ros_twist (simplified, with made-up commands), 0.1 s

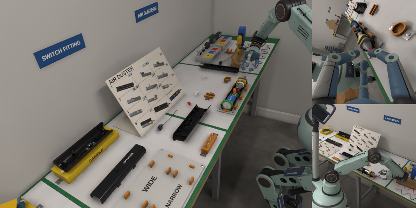R 403 -122 884, -23 90 -37, 13 -35 -93, 23, tips 0 -20 146, 17 10 147, -17 10 147. Base. Camera -168 1039 1498, 65 -52 -55, -68 -73 -12

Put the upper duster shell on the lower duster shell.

twist: {linear: {x: 0.000, y: 0.001, z: 0.110}, angular: {x: 0.00, y: 0.00, z: 0.00}}
gripper: {position: 0.034}
thumb: {thumb_x: 0.000, thumb_y: -0.105, thumb_z: 0.011}
index: {index_x: 0.081, index_y: 0.052, index_z: 0.000}
middle: {middle_x: -0.083, middle_y: 0.049, middle_z: 0.005}
cmd_vel: {linear: {x: 0.000, y: 0.000}, angular: {z: 0.00}}
